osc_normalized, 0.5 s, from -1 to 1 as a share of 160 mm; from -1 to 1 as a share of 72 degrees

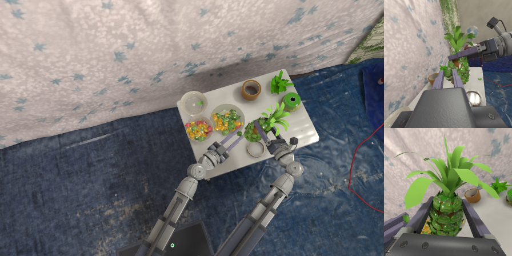R 545 -587 233, 98 9 -18, -2 -84 -54, 68. L 526 -464 247, 40 -91 -12, -91 -38 -15, 21. Camera 209 -150 1457, 32 -11 -94, -32 -95 0

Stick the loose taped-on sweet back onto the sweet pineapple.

[0.172, 0.244, 0.001, -0.008, 0.003, 0.056, 0.28, 0.022, -0.039, 0.039, -0.014, -0.015, 0.012, 0.58]
